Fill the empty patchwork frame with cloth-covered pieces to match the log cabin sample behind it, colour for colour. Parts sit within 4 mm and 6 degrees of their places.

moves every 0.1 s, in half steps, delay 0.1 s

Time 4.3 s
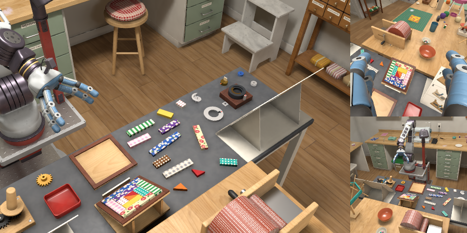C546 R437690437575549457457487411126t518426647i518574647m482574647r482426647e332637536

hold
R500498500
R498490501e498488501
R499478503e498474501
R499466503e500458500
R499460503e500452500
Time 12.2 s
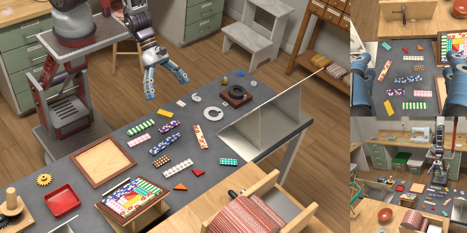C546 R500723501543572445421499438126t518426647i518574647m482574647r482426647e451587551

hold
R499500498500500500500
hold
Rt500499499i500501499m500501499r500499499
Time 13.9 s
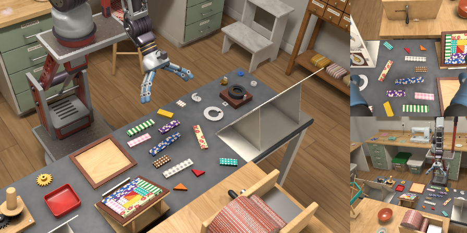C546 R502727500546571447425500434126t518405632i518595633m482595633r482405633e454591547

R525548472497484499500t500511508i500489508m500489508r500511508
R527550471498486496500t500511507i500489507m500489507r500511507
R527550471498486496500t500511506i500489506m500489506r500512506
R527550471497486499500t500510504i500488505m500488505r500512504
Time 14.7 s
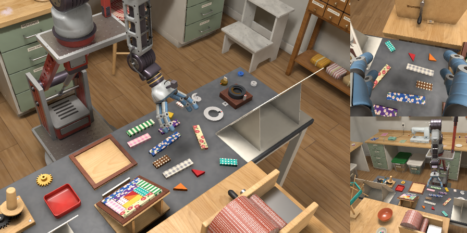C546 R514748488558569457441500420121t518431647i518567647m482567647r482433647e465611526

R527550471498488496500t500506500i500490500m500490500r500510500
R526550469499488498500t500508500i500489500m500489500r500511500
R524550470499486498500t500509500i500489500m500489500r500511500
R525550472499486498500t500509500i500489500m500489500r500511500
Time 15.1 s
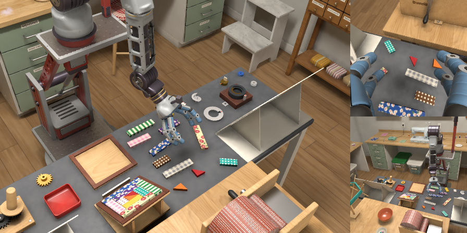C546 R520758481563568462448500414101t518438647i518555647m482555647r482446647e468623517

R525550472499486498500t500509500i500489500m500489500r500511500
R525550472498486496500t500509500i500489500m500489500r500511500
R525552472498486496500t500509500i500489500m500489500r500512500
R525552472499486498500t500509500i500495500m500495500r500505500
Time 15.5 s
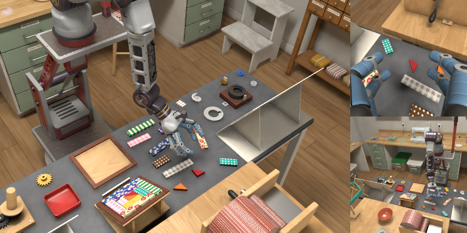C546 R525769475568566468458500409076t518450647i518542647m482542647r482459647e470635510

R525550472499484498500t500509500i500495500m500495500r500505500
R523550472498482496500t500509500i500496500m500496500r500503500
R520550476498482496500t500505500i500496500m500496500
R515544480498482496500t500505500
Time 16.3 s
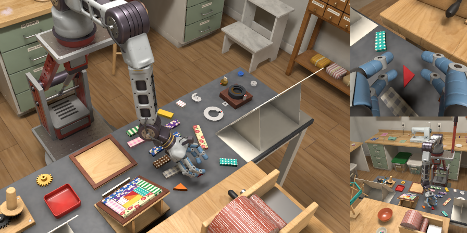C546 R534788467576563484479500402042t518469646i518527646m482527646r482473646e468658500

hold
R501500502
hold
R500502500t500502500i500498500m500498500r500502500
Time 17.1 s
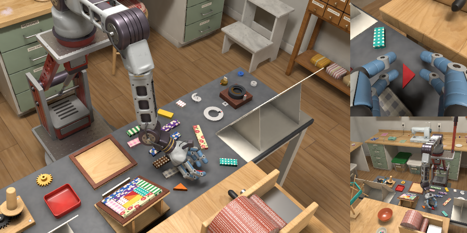C546 R535793467576563486482500402035t518474646i518525645m482525645r482475645e469662499

R500514500t500499501i500503501m500503501r500497501
R500504500
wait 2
R500502500t500502500i500499500m500499500r500501500
Rt500505500i500495500m500495500r500505500
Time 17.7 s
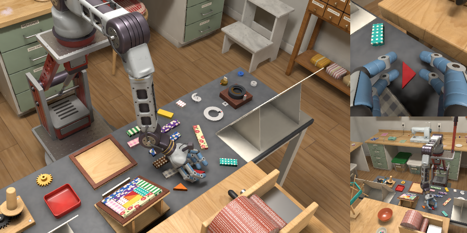C546 R535795467577563486482500402038t518473647i518527646m482527646r482473646e469666498

Rt500508500i500492500m500492500r500508500
Rt500505500i500490500m500490500r500510500
Rt500505500i500496500m500496500r500504500
Rt500505500i500496500m500501500r500499500
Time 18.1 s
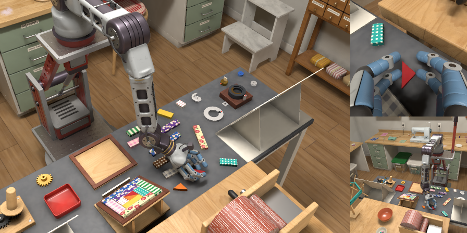C546 R535795467577563486482500402024t518480647i518520646m482521646r482480646e469666498

Rt500502499i500498499m500496498r500504498
Rt500501499i500498499m500495498r500505498
R500498500t500501499i500497499m500493499r500507499
hold
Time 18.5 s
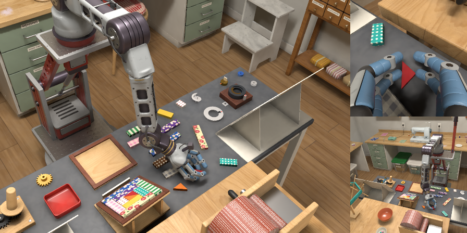C546 R535795467576563486482500402017t518484646i518516645m482520646r482480646e469666498

hold
hold
hold
R496486500500502500500
R490472502502508499500
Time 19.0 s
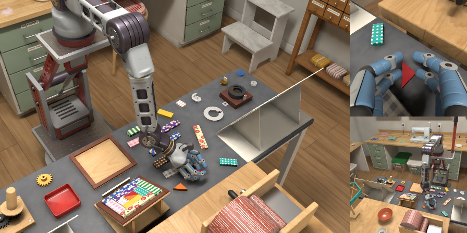C546 R535795467576563486482500402014t518484645i518514645m482520647r482480647e469666498

R484470503502520499500
R478478505501530502500
R470484507501536502500
R466486506500538500500
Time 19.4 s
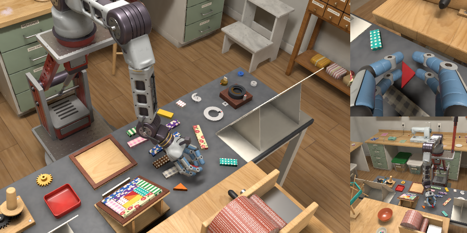C546 R530789467573563474466501406014t518484645i518514645m482520647r482480647e470659501

R464490507498538501500
R462490508498538501500
R459492507500538500500
R458492508500540500500
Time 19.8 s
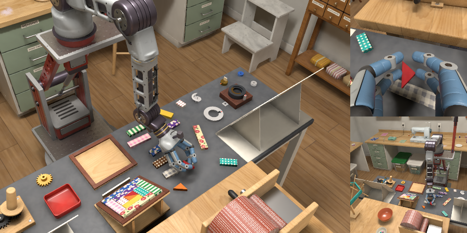C546 R522787468563563455441500419014t518485645i518514645m482520647r482480647e474654505

R456494509500540500500
R454494509498538501500
R453494507498538501500
R454494509500538500500
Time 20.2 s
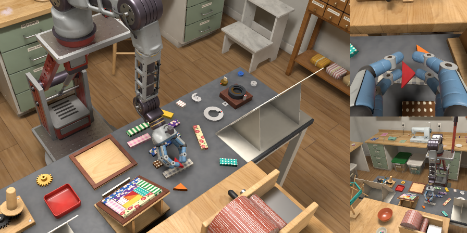C546 R511785469547563439421500439014t518485645i518514645m482520647r482480647e478651510

R452496510500538500500
R451496508500540500500
R452498510501540502500
R452498510501538502500
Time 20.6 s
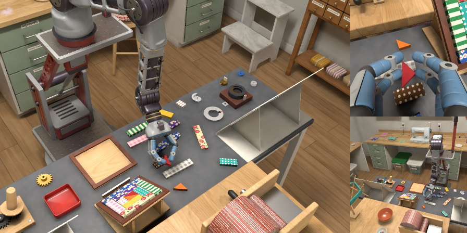C546 R500784470528563428407500464014t518485645i518514645m482520647r482480647e482650515

R449498509500538500500
R449498509500540500500
R451500508498540501500
R451500508500538500500
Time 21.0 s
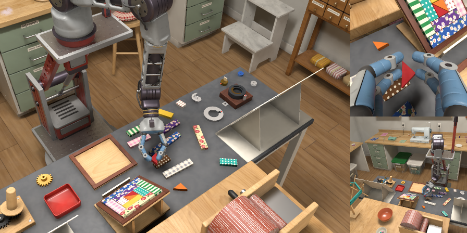C546 R489783472507563423400500491014t518485645i518514645m482520647r482480647e485649519

R451500508501538502500
R451498508501538502500
R453500508500538500500
R451500508500538500500
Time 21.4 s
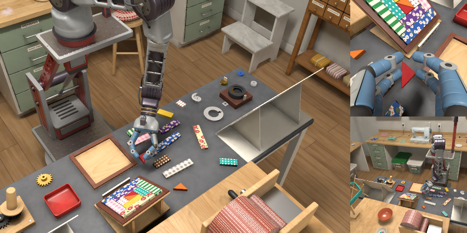C546 R477783474485564424402500519014t518485645i518514645m482520647r482480647e487649521

R451500508501538502500
R453500508501540502500
R455502507500540500500
R455502507500538500500
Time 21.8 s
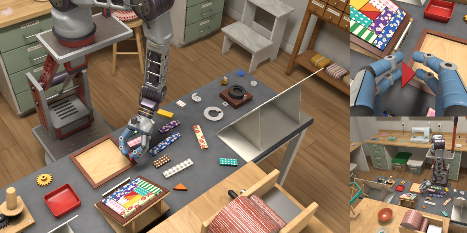C546 R466783476464563432411500546014t518485645i518514645m482520647r482480647e486649520

R455502507501538502500
R457502506501538502500
R458502508500538500500
R459502507500538500500
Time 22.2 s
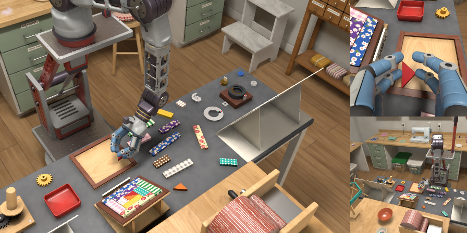C546 R456784478446563444428499569014t518485645i518514645m482520647r482480647e484650518

R461504506500538500500
R465504505500538500500
R465504505501538502500
R469504503501538502500
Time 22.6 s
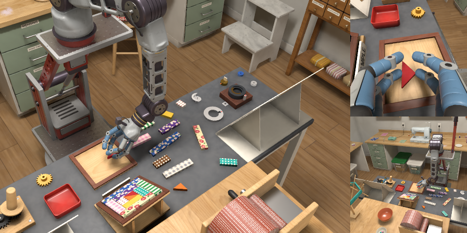C546 R447784479433563461450500587014t518485645i518514645m482520647r482480647e481651513

R471504504500538500500
R473504503500538500500
R477504502500538500500
R481506502500538500500
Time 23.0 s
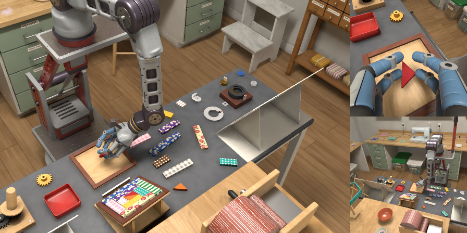C546 R441785481424563482476500597014t518485645i518514645m482520647r482480647e476653507

R486508502500538500500
R487508501500536500500
R494508501500526500500
R496508500500516500500
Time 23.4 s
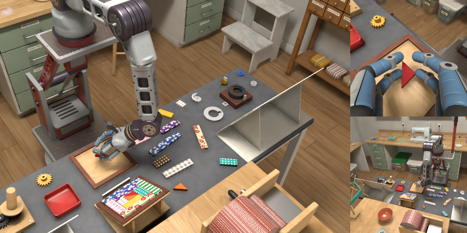C546 R438787482422563502503500600014t518485645i518514645m482520647r482480647e470656502

R498504501500508500500
hold
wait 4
R499500498
hold
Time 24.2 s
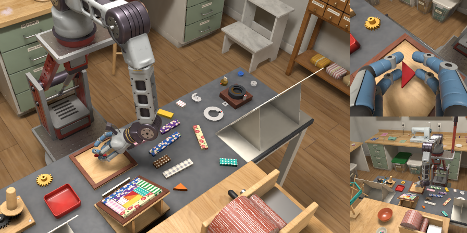C546 R438788482423563506508500600014t518485645i518514645m482520647r482480647e469658500

hold
hold
R505508502
R510516507
R507520506500502500500
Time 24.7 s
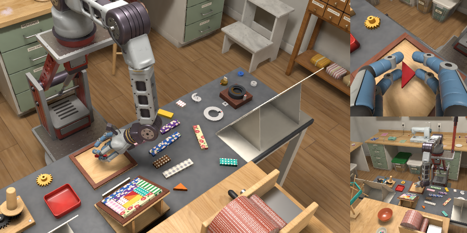C546 R438789482423563506508500600014t518485645i518514645m482520647r482480647e469658500

R502518504
R500516500
R500510500
hold
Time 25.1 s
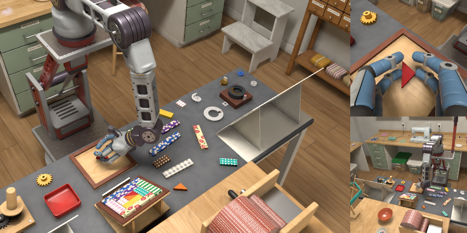C546 R439792483423563507509500600014t518485645i518514645m482520647r482480647e470662500

R500502500
hold
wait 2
R500498500r500506498
Rt500495501i500506501m500500499r500500499
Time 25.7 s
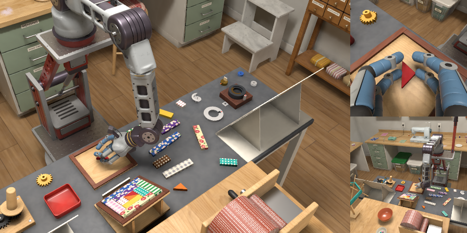C546 R439793483423563507509500600014t518485645i518514645m482520647r482480647e470663500

R500498500t500485502i500516502m500510500r500490500
R500498500t500479501i500522502m500517500r500483500
R500496500i500518501m500516500r500484500
hold
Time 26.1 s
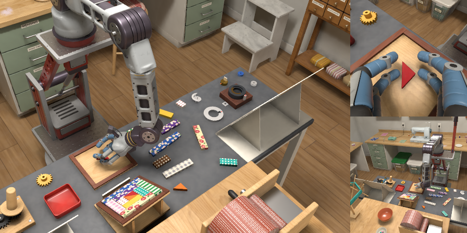C546 R439792483423563507509500600041t518471647i518527647m482528647r482472647e470662500

R500498500
R500498500t500499500
R500496500
R500494500
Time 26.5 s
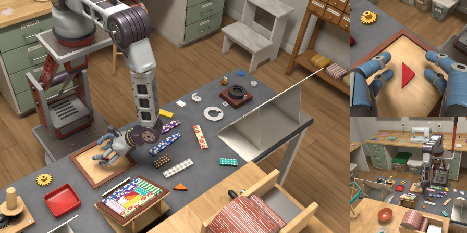C546 R439792483423563507509500600059t518463647i518537647m482538647r482462647e470662500

R501480506501496502500
R503466512501492502500
R523464512501482502500
R545470504501470502500
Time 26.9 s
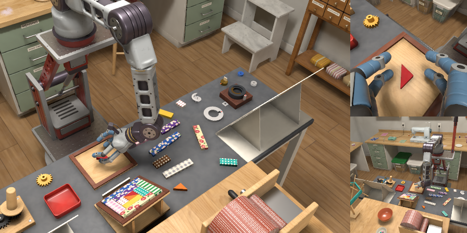C546 R439788484422562505506500600059t518462647i518537647m482538647r482462647e471658502

R569478494499464503500
R584486483499464503500
R596494475500466504500
R602498468500466504500
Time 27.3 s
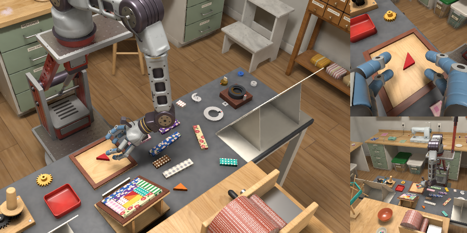C546 R453782482422561486482500598059t518462647i518537647m482538647r482462647e480654511

R601500462499468503500
R599502461498470501500
R598504459498470501500
R596506456499470503500
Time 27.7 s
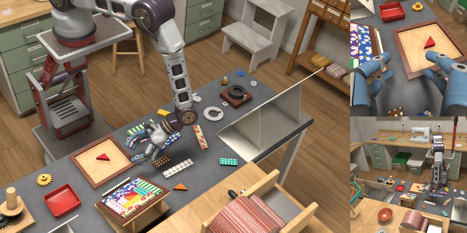C546 R474782474426559468460499591059t518462647i518537647m482538647r482462647e488660519

R595508454498470501500
R593510453498470501500
R592510451496470502500
R590514447496468502500
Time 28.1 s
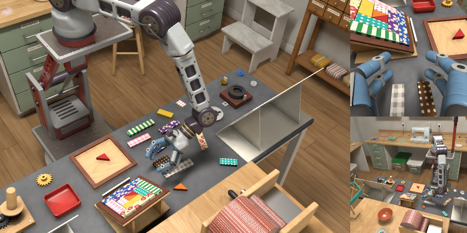C546 R495784464434558452441499581059t518462647i518537647m482538647r482462647e493669523

R584516448498466501500
R572516451498466501500
R547516464498472501500
R526516480497482499500
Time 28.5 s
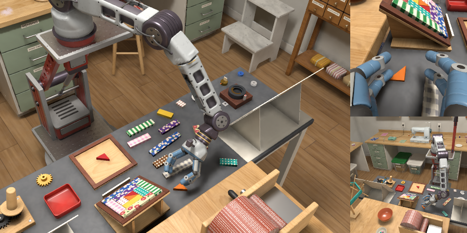C546 R514787453446556438424499565059t518462647i518537647m482538647r482462647e495680525

R509510492497490499500
R503504497
hold
hold
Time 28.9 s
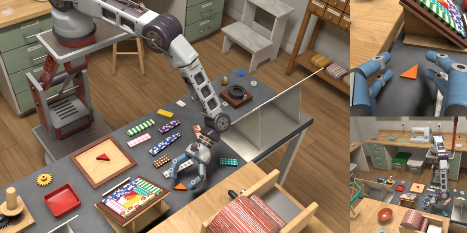C546 R517789450452556432418500558059t518462647i518537647m482538647r482462647e495683526

R498514496500502500500t500502500i500498500m500498500r500502500
R499526494t500501500m500499500r500501500
R500530496t500504499i500495499m500495499r500505499
R501522497t500501500i500498500m500499500r500501500
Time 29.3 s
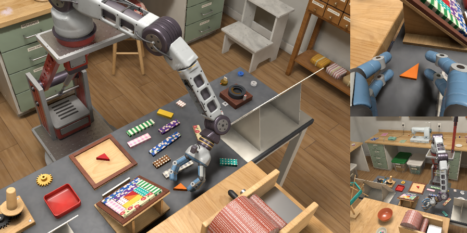C546 R517792449451556433419499559057t518463647i518536647m482537647r482463647e495687525

R500514500t500501500i500498500m500498500r500502500
Rt500503500i500495499m500496500r500504500
Rt500501500i500499500m500499500r500501500
Rt500503500i500496500m500496500r500504500
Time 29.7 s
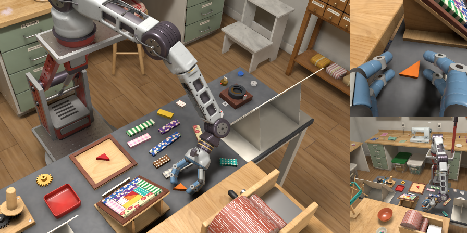C546 R517795449451556433419500559051t518466646i518533647m482534646r482466646e494690526

Rt500499500i500502500m500501500r500499500
R502500499499500498500t500499500i500502500m500501500r500499500
Rt500499500
hold
R501500502
hold
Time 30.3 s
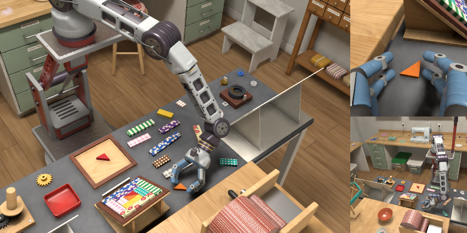C546 R518795449452556433419500559051t518466646i518533646m482533646r482467646e494690526

hold
Rt500502500i500498500m500499500r500501500
R500502500t500505500i500495500m500495500r500505500
Rt500508500i500492500m500492500r500508500
R500500500t500510500i500490500m500489500r500511500
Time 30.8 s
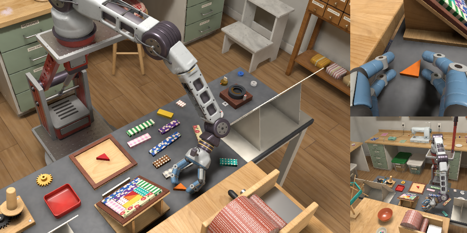C546 R518795449452556433419500559045t518470646i518530647m482531646r482469646e494690526

Rt500505500i500495500m500495500r500505500
R500500500i500499500m500499500r500501500
Rt500503499i500496499m500495499r500505499
Rm500495499r500505499
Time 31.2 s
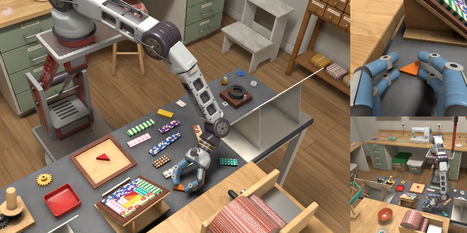C546 R518795449452556433419500559032t518476646i518524647m482525647r482475647e494690526

R500498500t500501500i500499500m500499500r500501500
Ri500499500m500498499r500502499
Rt500501500i500498500m500496499r500504499
hold
hold
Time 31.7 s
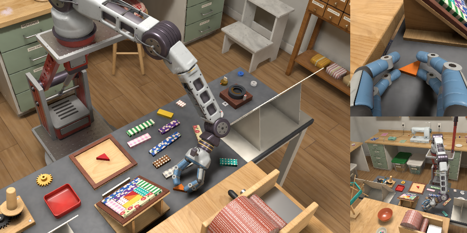C546 R518795449452556433419500559025t518479646i518520646m482523646r482477646e494690526

Rt500495500i500504500m500502500r500499500
R500498500t500486501i500515501m500512501r500489501
Rt500480501i500521501m500518501r500482501
R500498500i500518500m500516500r500484500
R500498500
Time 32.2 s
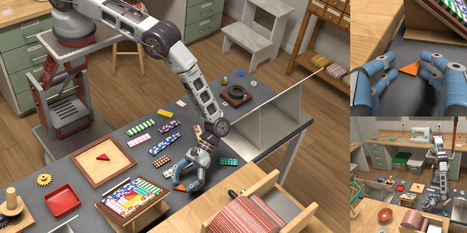C546 R518795449452556433419500559050t518466647i518532647m482532647r482468647e494690526

R500494500
R500486500
R499476498
R499472498
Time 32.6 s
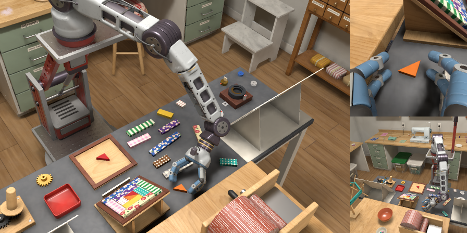C546 R518793449452556433419500558067t518459647i518542646m482541646r482459647e495688526

R500476500
R501484502
hold
R500500500
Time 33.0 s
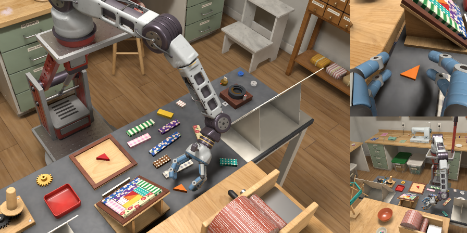C546 R518788449452556433419501558068t518459647i518542646m482542646r482458647e495683525

hold
Rt500502500i500498500m500498500r500502500
R500504496500506500500t500505500i500495500m500495500r500505500
R500510491500514500500
R500518491501520502500t500505500i500495500m500495500r500505500
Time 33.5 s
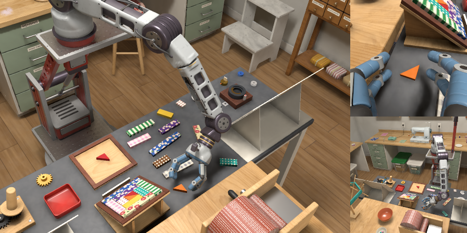C546 R518788449451556433420500560064t518461647i518540646m482540646r482460647e495684525

R502524495501520502500t500504500i500495500m500496500r500504500
R499526498500512500500t500504500i500495500m500495500r500505500
R498524501t500501500i500499500m500499500r500501500
R500512500i500499500m500499500r500501500
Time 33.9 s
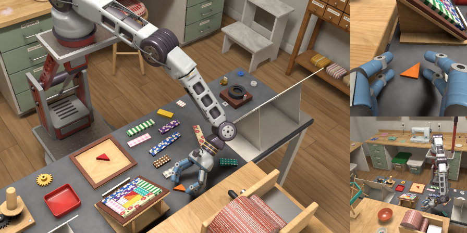C546 R518793448442556441428500570052t518466647i518534646m482534646r482466647e493698525

hold
R500500500
hold
Rt500502500i500499500m500498500r500502500
R500502500t500506500i500495500m500495500r500505500
